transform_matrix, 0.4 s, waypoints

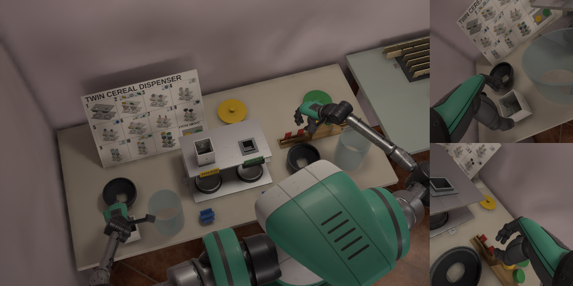R 542 -239 915, 3 6 -100, 93 38 5, 15, tips 15 32 124, 24 61 125, 7 62 125, -10 40 66, -21 39 59. L 376 452 869, 0 1 -100, -100 -3 0, 74, tips 15 -3 124, 23 -91 125, 6 -91 125, -10 -41 66, -21 -39 60. Base. Camera -319 304 2464, 49 -12 -86, -27 -96 -2
right matrix: -0.377 0.926 0.031 0.542 0.925 0.375 0.057 -0.239 0.041 0.050 -0.998 0.915; gripper: 0.015; thumb: 0.015 0.032 0.124; index: 0.024 0.061 0.125; middle: 0.007 0.062 0.125; ring: -0.010 0.040 0.066; little: -0.021 0.039 0.059
left matrix: 0.035 -0.999 -0.001 0.376 -0.999 -0.035 0.008 0.452 -0.008 0.000 -1.000 0.869; gripper: 0.074; thumb: 0.015 -0.003 0.124; index: 0.023 -0.091 0.125; middle: 0.006 -0.091 0.125; ring: -0.010 -0.041 0.066; little: -0.021 -0.039 0.060
base: 0.000 0.000 0.000

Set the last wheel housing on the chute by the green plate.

right matrix: -0.377 0.926 0.031 0.542 0.925 0.375 0.057 -0.238 0.041 0.050 -0.998 0.914
left matrix: 0.029 -1.000 -0.001 0.375 -1.000 -0.029 0.009 0.451 -0.009 0.001 -1.000 0.835; thumb: 0.015 -0.002 0.124; little: -0.021 -0.039 0.059
